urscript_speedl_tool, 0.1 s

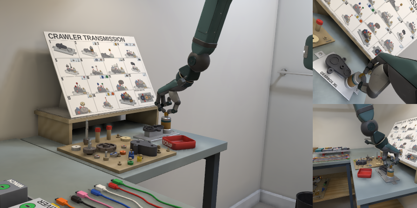R 49 259 1319, 1 100 9, -78 -5 62, 2, tips 18 34 106, 19 56 108, 6 45 62. Base. Camera 336, 1 17 99, 100 -5 0

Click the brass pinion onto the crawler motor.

speedl(in_tool([-0.003, 0.002, -0.032, 0.00, 0.00, 0.00]), a=5)
rq_move(255)
set_thumb([0.001, -0.021, 0.012])
set_index([0.001, 0.018, 0.012])
set_middle([0.000, 0.000, 0.000])
set_base([0.000, 0.000, 0.00])
